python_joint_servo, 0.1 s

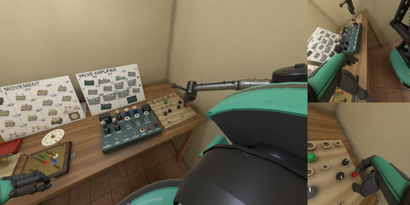R joints 78 92 -107 103 41 -60 100, 371 -572 80, 1 1 -100, 41 -91 0, 31, tips 15 24 124, 24 70 125, 6 70 126, -10 41 66, -21 39 60. L joints 100 92 -116 128 108 -50 -52, 316 242 163, 0 0 -100, -26 97 0, 96, tips 15 12 123, 21 -106 124, 4 -106 125, -13 -107 122, -28 -104 102. Torso joints 385. Base. Head -37 42. Camera 74 -51 589, 58 -45 -68, -60 -80 1
right.servo_j([1.361, 1.614, -1.861, 1.793, 0.713, -1.040, 1.738])
right.gripper.move(0.031)
right.move_thumb(0.015, 0.024, 0.124)
right.move_index(0.024, 0.070, 0.125)
right.move_middle(0.006, 0.070, 0.126)
right.move_ring(-0.010, 0.041, 0.066)
right.move_little(-0.021, 0.039, 0.060)
left.servo_j([1.742, 1.614, -2.025, 2.228, 1.892, -0.873, -0.912])
left.gripper.move(0.096)
left.move_thumb(0.015, 0.012, 0.123)
left.move_index(0.021, -0.106, 0.124)
left.move_middle(0.004, -0.106, 0.125)
left.move_ring(-0.013, -0.107, 0.122)
left.move_little(-0.028, -0.104, 0.102)
torso.move(0.385)
base.move(0.000, 0.000, 0.000)
head.move(-0.645, 0.733)

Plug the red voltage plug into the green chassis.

right.servo_j([1.326, 1.578, -1.878, 1.673, 0.726, -0.936, 1.711])
right.move_thumb(0.015, 0.023, 0.124)
right.move_ring(-0.010, 0.040, 0.065)
